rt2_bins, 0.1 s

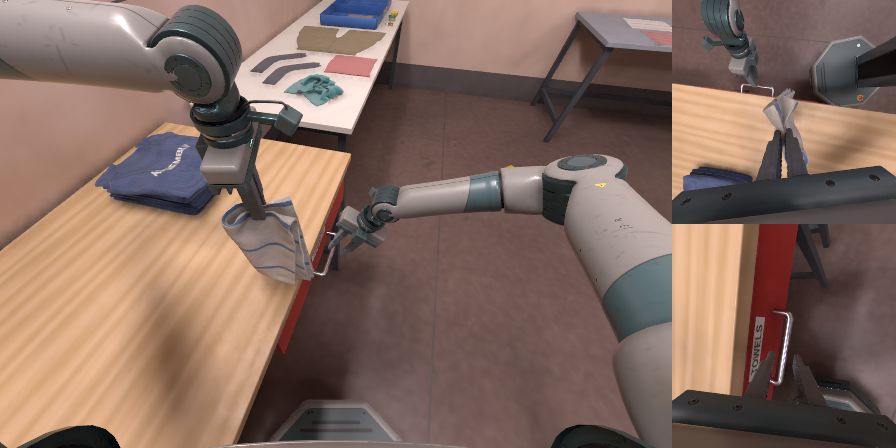R 610 -7 743, 13 45 -88, -23 -85 -47, 33. L 466 139 1072, 10 0 -99, -99 0 -10, 8. Base. Head 0 50. Camera 133 0 1434, 64 0 -77, 0 -100 0

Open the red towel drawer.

0 129 129 126 128 128 128 188 128 128 128 128 128 128 247 128 128 128 128 128
